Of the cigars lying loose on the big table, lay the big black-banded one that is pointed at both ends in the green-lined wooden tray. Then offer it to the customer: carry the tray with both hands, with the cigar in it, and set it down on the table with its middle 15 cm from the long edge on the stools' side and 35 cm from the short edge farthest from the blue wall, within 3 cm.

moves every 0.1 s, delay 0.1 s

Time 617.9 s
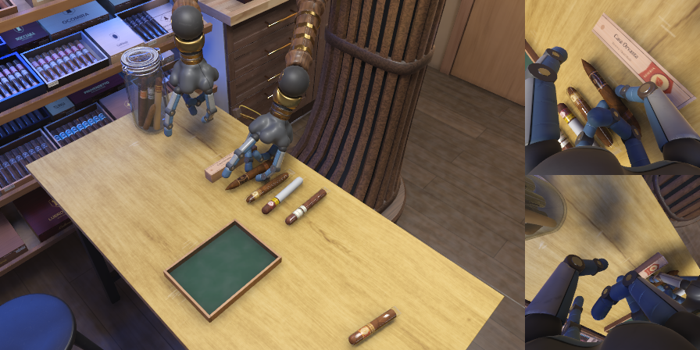C546 R452707511500600500571500429030t500475679i474500613m500525679r391500679e442641614 L492734481462586467435500576026t500521679i610500679m500475679r526500613e546632595

R500501491 L501485500t500497500m500502500
R499501481 L500472498t500497500
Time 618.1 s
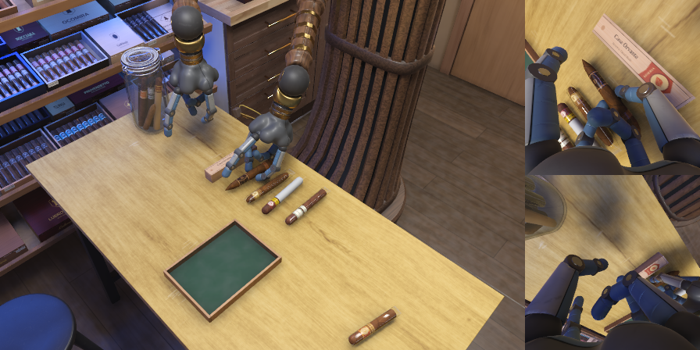C546 R451707510500600500571500429030t500475679i474500613m500525679r391500679e442641614 L492733481462586467435500576025t500520680i610500679m500475680r526500613e546631596

R499502474 L499461492t500497500e489486504
R498503469499500501500 L498457484t500497499e485488498
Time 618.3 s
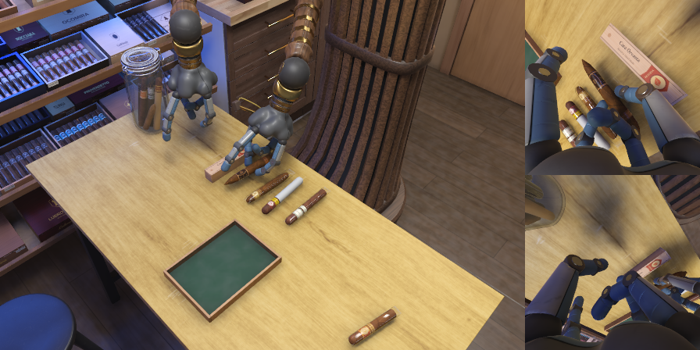C546 R451707505500600500571500429030t500475679i474500613m500525679r391500679e442641610 L491726480462586467435500576025t500519680i610500679m500474680r526500613e545629597

R497504466496499502500 L496464471500499500500t500497499e478495484
R497504465494499502500 L493474459e473503470
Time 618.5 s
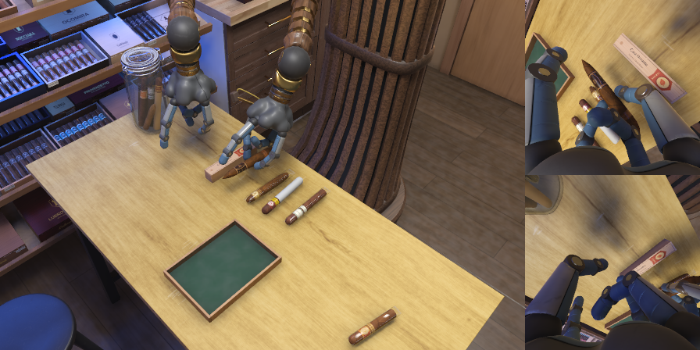C546 R450708498500600499571500429030t500475679i474500613m500525679r391500679e441639603 L491716476462586467435500576025t500519680i610500679m500474681r526500613e542626597

R497503466493499502500 L491484451500499500500e473509460
R497503466492499503500 L490493448500499500500e476511454
